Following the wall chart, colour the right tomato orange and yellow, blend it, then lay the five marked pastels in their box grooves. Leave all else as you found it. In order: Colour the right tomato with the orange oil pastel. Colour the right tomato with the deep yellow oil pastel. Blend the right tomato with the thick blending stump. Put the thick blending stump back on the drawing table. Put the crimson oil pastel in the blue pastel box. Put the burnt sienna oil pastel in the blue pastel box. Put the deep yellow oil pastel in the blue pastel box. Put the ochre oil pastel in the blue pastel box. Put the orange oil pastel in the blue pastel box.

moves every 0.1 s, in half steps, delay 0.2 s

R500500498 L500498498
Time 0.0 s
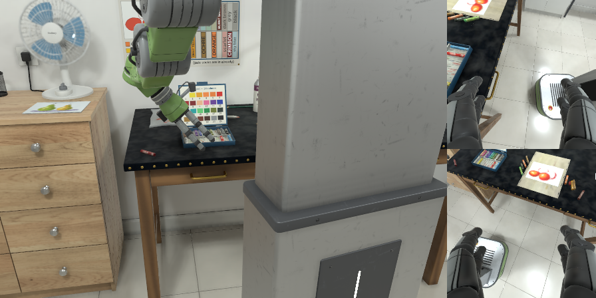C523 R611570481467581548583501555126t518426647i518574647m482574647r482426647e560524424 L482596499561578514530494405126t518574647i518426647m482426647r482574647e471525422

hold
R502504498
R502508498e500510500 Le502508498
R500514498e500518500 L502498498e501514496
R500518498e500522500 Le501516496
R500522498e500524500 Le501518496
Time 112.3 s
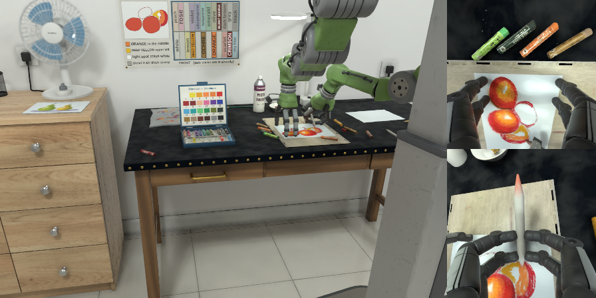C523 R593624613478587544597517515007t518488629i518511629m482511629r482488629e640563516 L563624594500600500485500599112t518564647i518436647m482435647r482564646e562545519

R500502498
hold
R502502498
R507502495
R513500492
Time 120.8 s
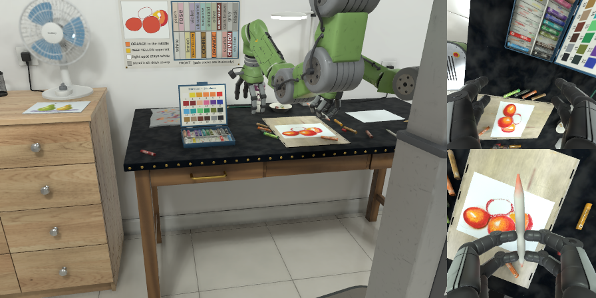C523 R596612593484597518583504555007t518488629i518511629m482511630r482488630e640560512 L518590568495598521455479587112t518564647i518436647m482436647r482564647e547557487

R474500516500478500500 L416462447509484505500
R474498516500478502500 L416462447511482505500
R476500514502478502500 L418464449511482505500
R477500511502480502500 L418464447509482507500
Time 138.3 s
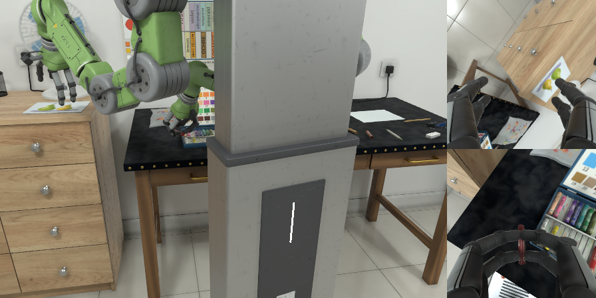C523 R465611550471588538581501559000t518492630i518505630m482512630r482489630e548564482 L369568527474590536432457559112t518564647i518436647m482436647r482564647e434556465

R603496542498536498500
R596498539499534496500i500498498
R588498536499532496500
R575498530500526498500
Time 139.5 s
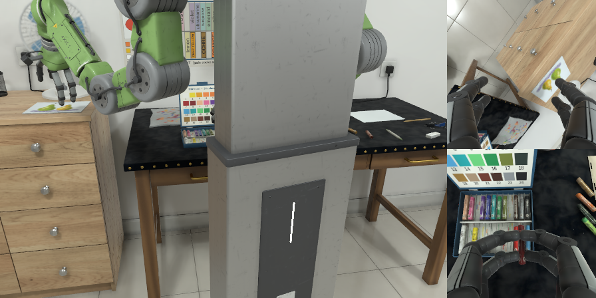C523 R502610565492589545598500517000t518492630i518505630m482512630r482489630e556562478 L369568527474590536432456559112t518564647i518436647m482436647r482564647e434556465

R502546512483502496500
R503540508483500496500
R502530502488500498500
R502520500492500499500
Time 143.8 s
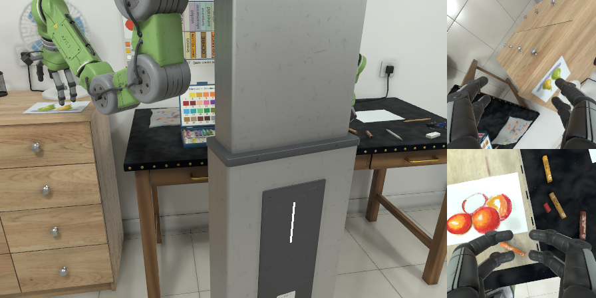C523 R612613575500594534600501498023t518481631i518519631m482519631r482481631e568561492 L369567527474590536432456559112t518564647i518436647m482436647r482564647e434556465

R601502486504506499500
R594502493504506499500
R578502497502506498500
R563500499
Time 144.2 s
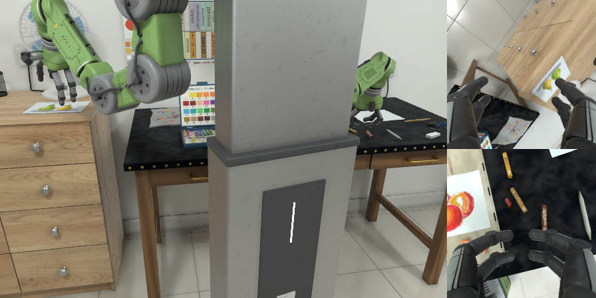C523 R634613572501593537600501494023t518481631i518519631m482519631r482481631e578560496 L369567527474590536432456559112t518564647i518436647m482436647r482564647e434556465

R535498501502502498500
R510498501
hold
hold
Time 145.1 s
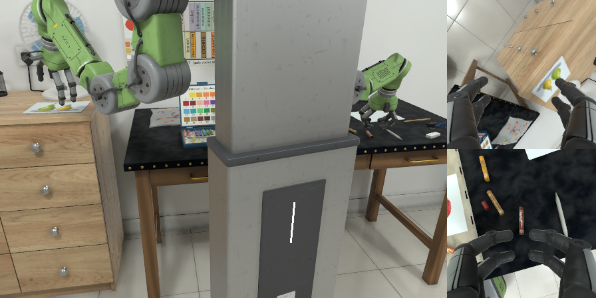C523 R643614572503593538600500492023t518481631i518519631m482519631r482481631e582559499 L369567527474590536432456559112t518564647i518436647m482436647r482564647e434556465

Re503508504
R500498500
R501500504
R501508520508500499500
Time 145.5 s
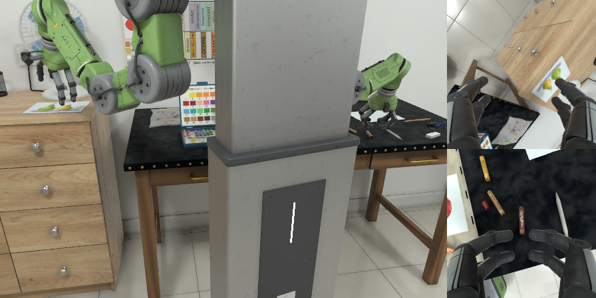C523 R643614572503593538600500492023t518481631i518519631m482519631r482481631e582560499 L369567527474590536432456559112t518564647i518436647m482436647r482564647e434556465

R503518538516500498500
R504528544518500499500
R506532540516500500500
R503536524512500498500
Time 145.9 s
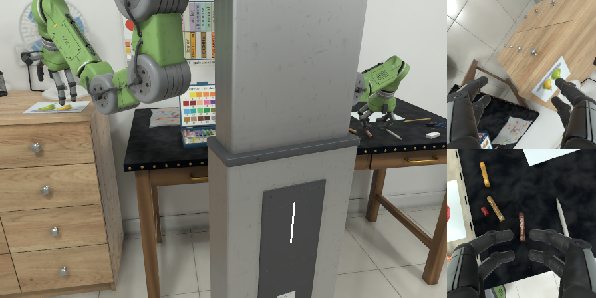C523 R643616578503590544600500492023t518481631i518519631m482519631r482481631e584561500 L369567527474590536432456559112t518564647i518436647m482436647r482564647e434556465

R499536508
R500528500
R500520498
R500512498
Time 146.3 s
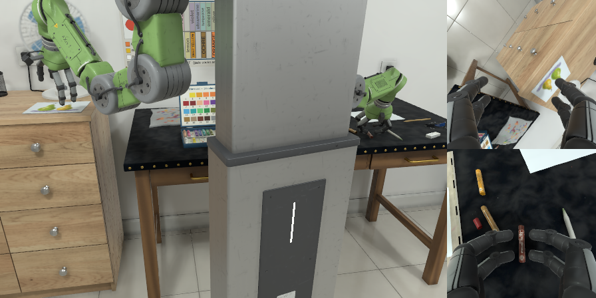C523 R644624583504587550600501492023t518481631i518519631m482519631r482481631e584563501 L369567528474590536432456559112t518564647i518436647m482436647r482564647e434556465

hold
Rm500501500
hold
Rt500503500i500497500m500498501r500502501
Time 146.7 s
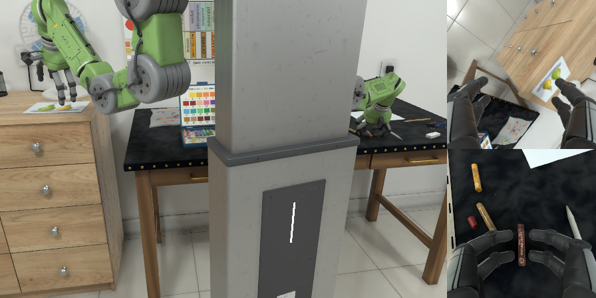C523 R644626584504587550600500492023t518481631i518519631m482519630r482481630e584563501 L369567527474590536432456559112t518564647i518436647m482436647r482564647e434556465

Rt500505500i500495500m500496501r500504501
Rt500505500i500495500
Rt500504500i500495500m500495500r500505500
Rt500503500i500495500m500495500r500505500
Rt500503500i500495500m500495500r500505500
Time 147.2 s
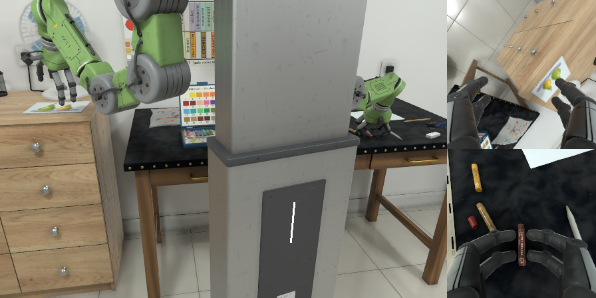C523 R644626583504587550600500492012t518486631i518514631m482515631r482485631e584563501 L369567527474590536432456559112t518564647i518436647m482436647r482564647e434556465

Rt500503500i500495500m500495500r500505500
Rt500504500i500495500m500501500r500499500
Rt500504500i500495500m500501500r500499500
Rt500504500i500495500
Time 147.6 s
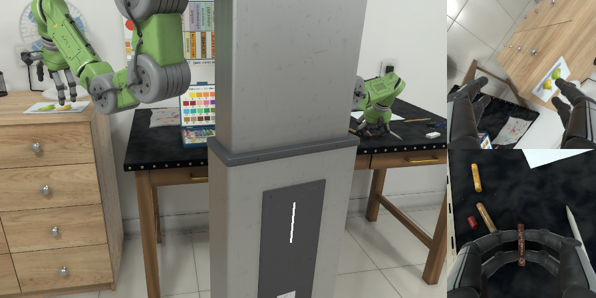C523 R644626583504587550600500492003t518490631i518509631m482512631r482488631e584563501 L369567527474590536432456559112t518564647i518436647m482436647r482564647e434556465

Rt500504499
Rt500500499i500498499m500499500r500501500
Rt500501498i500497497m500497499r500503499
hold
Rt500502499i500496498m500496499r500504499
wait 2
R500468498m500497499
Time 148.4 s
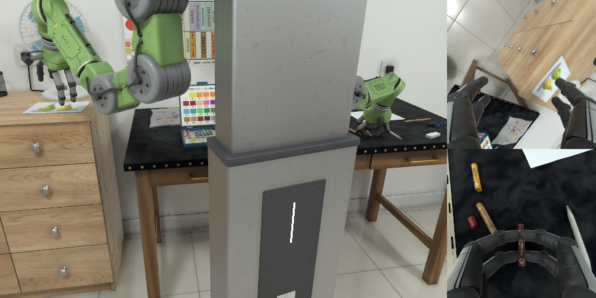C523 R644626584504587550600500492000t518492630i518505631m482511630r482488630e584563501 L369567527474590536432456559112t518564647i518436647m482436647r482564647e434556465

R494436497i500497498
R467426499500498500500
R437438501498496500500
R411460502498496500500
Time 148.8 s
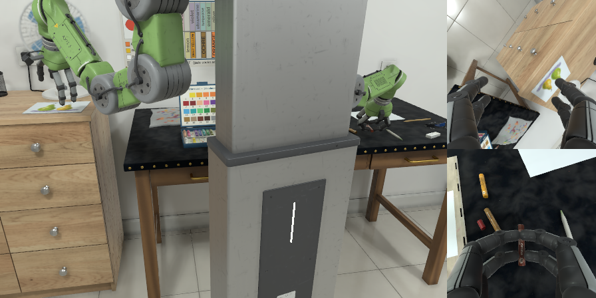C523 R641616583504587550600500492000t518492631i518505631m482511630r482488631e582562500 L369567528474589536432456559112t518564647i518436647m482436647r482564647e434556465

R398484504498494500500e448514475 Le500498500
R392496505496494501500e452514476
R392498507494494503500e457506480
R392496511492494503500e463500483
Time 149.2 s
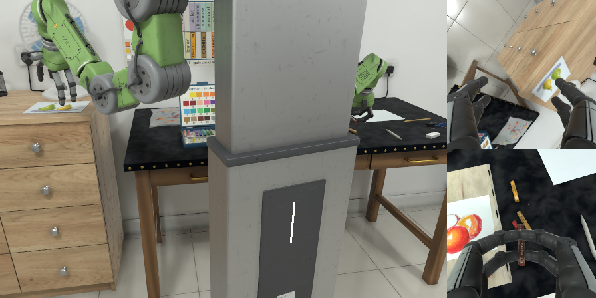C523 R620611584503588548600499495000t518492631i518505631m482511630r482488631e571564494 L369568527474590536432457559112t518564647i518436647m482436647r482564647e434555465

R392498511492494501500t500501499i500498498e470500488
R392498511492494501500
R394498511492494501500
R394498511492494501500
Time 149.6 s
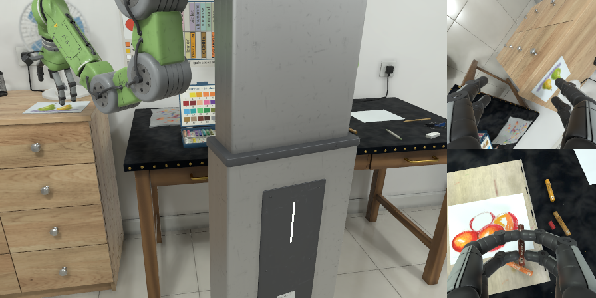C523 R597611587501590543600499499000t518492630i518505630m482511630r482488631e563564491 L369567527474590536432456559112t518564647i518436647m482436647r482564647e435555465

R394498509494494503500
R394498507494494503500
R396496505496494501500
R395498503496496501500
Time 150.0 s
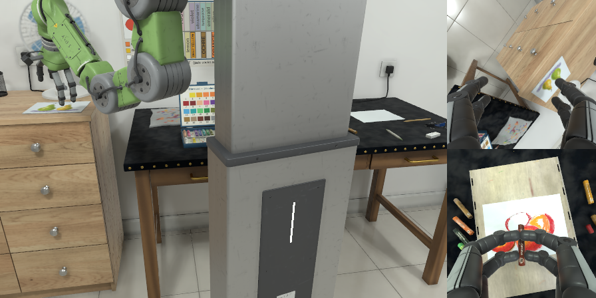C523 R573611589499593538600500503000t518492630i518505630m482511630r482488631e559563490 L369568527474590536432456559112t518564647i518436647m482436647r482564647e435555465

R395498501498496502500
R395498499500494502500
R395498497502494502500
R394498493502494502500
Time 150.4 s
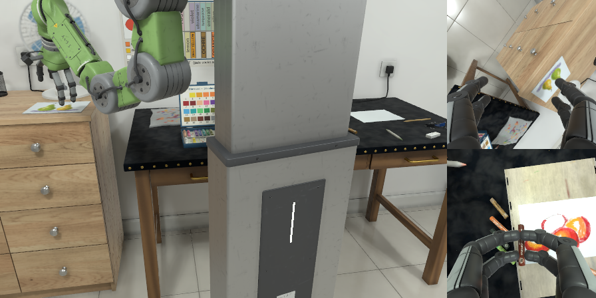C523 R550610590498593536600499506000t518492630i518505630m482511630r482488631e556562490 L369568527474590536432456559112t518564647i518436647m482436647r482564647e435555465

R396498490502494502500
R396498490505494503500e483504506
R396498490506494503500e481506507
R397500484508496503500e480506503
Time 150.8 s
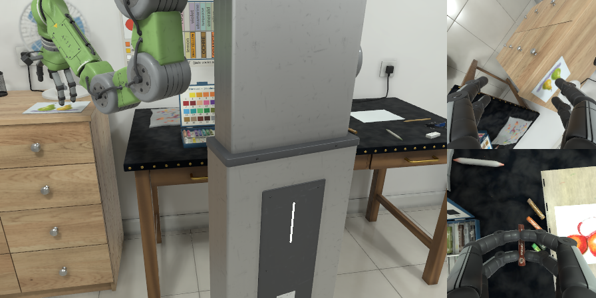C523 R527610588497592539599499510000t518492630i518505630m482511630r482488631e552562491 L369568527474590536432456559112t518564647i518436647m482436647r482564647e434555465

R398498482508496503500
R405498485508494503500
R414496492506494503500
R426498494502496502500
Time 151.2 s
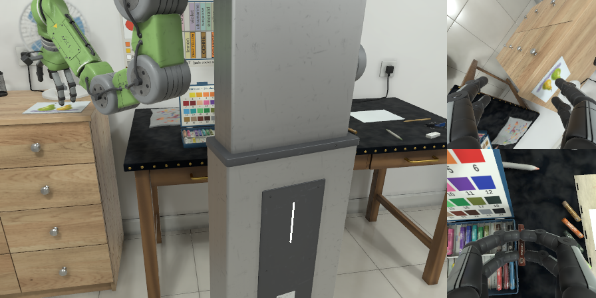C523 R504610586495590544599499514000t518492630i518505630m482511630r482488631e547562492 L369567527474590536432456558112t518564647i518436647m482436647r482564647e434556465

R441498498500496502500
R467498499
R490498499
hold
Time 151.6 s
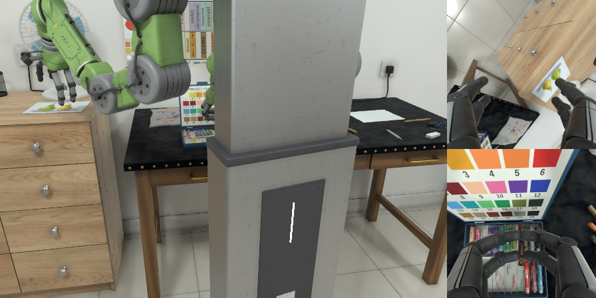C523 R491610585493589545599500516000t518492630i518505630m482511630r482488631e542561496 L369568527474590536432457559112t518564647i518436647m482436647r482564647e434556465

R504498497
R504502499498500500500
R503522504492500499500
R501540508486500498500
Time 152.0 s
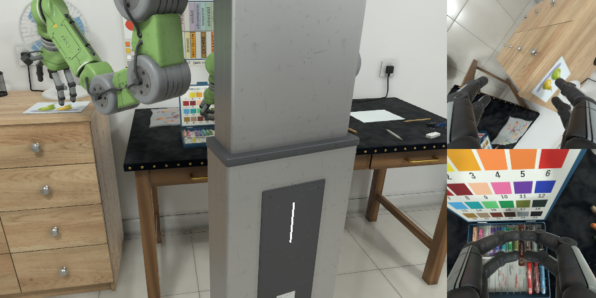C523 R491610585493589544599500516000t518492630i518505630m482511630r482488631e542561496 L369568527474589536432456558112t518564647i518436647m482436647r482564647e434556465

R501544508484500498500
R503540506486498498500
R502530502488498498500
R502520498492500499500
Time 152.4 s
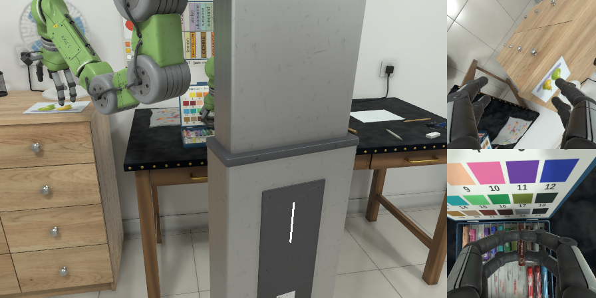C523 R491620587494594534599500517000t518492630i518505630m482511630r482488631e539560502 L369568527474590536432457559112t518564647i518436647m482436647r482564647e434556465

R502510498
R504502497498500500500
R504498499
hold
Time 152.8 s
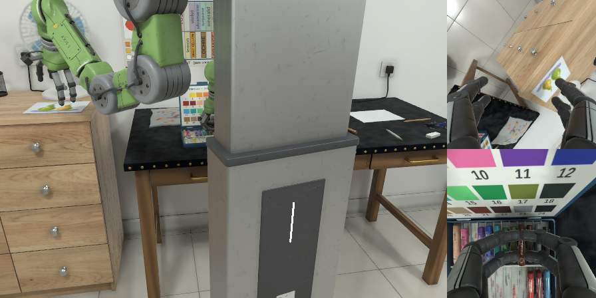C523 R491623586495595530599500517000t518492630i518505630m482511630r482488631e538560504 L369568527474590536432456559112t518564647i518436647m482436647r482564647e434556465

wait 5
Rt500500499i500499499m500498499r500502499
Rt500496500i500505500m500501499r500499499
Rt500492501i500511501m500505500r500495500
Rt500491501i500512501m500506500r500495500
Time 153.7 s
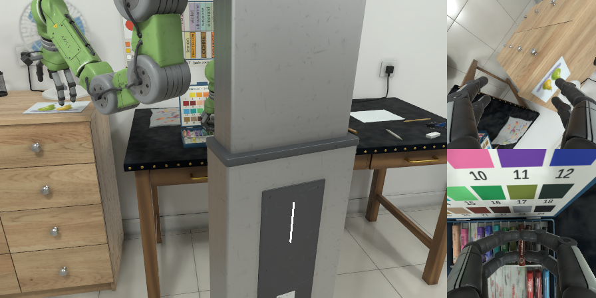C523 R491623587495595530599500517000t518491630i518505630m482512631r482488631e538560504 L369568527474590536432456559112t518564647i518436647m482436647r482564647e434556465

Rt500494500r500495500
hold
Rr500499500
hold
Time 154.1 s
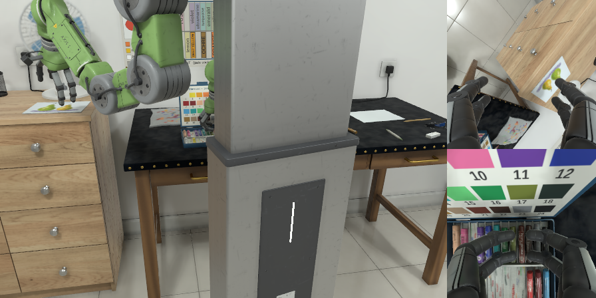C523 R491623587495595530599500517018t518482631i518517631m482517631r482483630e538560504 L369568527474590536432456559112t518564647i518436647m482436647r482564647e434556465

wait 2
R504466499t500499500i500502499m500501500r500499500
R510434501
R541432504i500501500
R578452511502500500500m500501500r500499500
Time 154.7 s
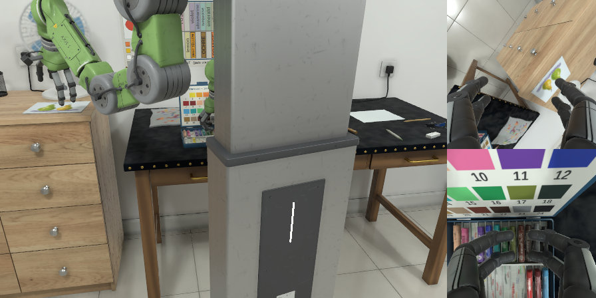C523 R491618587494595530599500517020t518482630i518518631m482518631r482482630e539558504 L369568527474590536432457559112t518564647i518436647m482436647r482564647e434556465

R601476516
R609494517
R612502519
R612502519502502500500
